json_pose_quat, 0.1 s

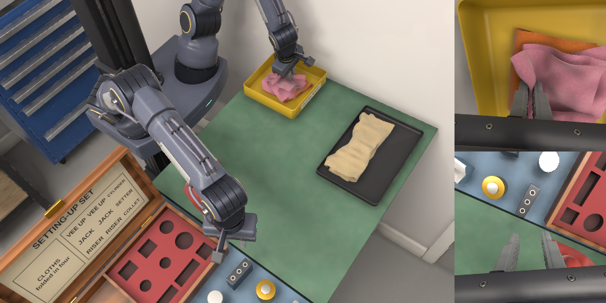R 609 -322 182, 0 0 -100, -87 -50 0, 30. L 350 305 34, 0 23 -97, -9 -97 -23, 6. Camera 889 -548 1091, -41 38 -83, 78 62 -10
{"right": {"position": [0.609, -0.322, 0.182], "rotation": [0.001, 0.866, -0.500, 0.000], "gripper": 0.030}, "left": {"position": [0.350, 0.305, 0.034], "rotation": [0.114, -0.992, 0.043, 0.006], "gripper": 0.006}}

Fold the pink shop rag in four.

{"left": {"position": [0.351, 0.308, 0.034], "rotation": [0.114, -0.992, 0.043, 0.007], "gripper": 0.018}}
